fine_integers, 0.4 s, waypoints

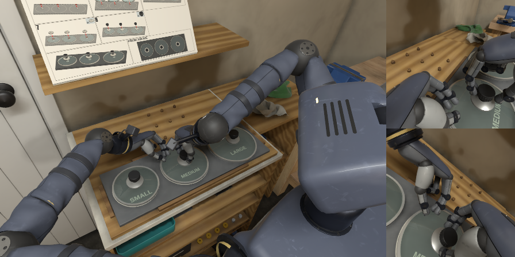R 439 24 81, 0 0 -100, 100 -5 0, 32, tips 14 22 124, 24 68 125, 8 70 125, -10 43 56, -22 41 51. L 486 74 57, -47 -47 -74, -70 72 -2, 8, tips 15 -35 125, 23 -58 125, 6 -58 125, -10 -40 66, -21 -39 59. Base. Camera 11 306 671, 59 -43 -68, -54 -84 5
43901,2401,8148,22774,21617,-43,3250,1396,2161,12393,2407,6790,12516,762,7031,12548,-959,4258,5609,-2163,4134,5099,48604,7365,5731,9106,-22682,3686,793,1517,-3505,12463,2349,-5806,12544,613,-5790,12522,-959,-3979,6590,-2121,-3928,5938,0,0,0

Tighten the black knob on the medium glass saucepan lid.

43934,2386,8198,13495,28352,-37,3230,1490,2364,12391,2402,6901,12523,625,6907,12540,-949,4035,6616,-2130,3860,5964,48386,7325,5147,9098,-22647,3514,900,1516,-3492,12466,2360,-5851,12590,571,-5842,12647,-962,-3983,6669,-2104,-3937,5939,0,1,1
